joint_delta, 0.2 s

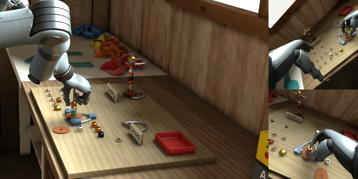R joints 99 51 -112 124 40 -49 131, 518 39 88, -5 34 -94, 99 -7 -8, 15, tips 17 24 124, 25 68 125, 6 44 75, -13 40 66. L joints 14 39 16 144 52 -115 23, 441 301 240, -1 0 -100, -99 16 1, 96, tips 17 13 122, 29 -106 123, 6 -107 125, -18 -107 121. Torso joints 671. Base. Camera 116 -1359 630, 39 87 -32, 92 -39 7

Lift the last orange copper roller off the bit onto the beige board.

R497488505493500496504501t500500500i500500500m500500500r500500500 L500500500501500500500500 B500500500
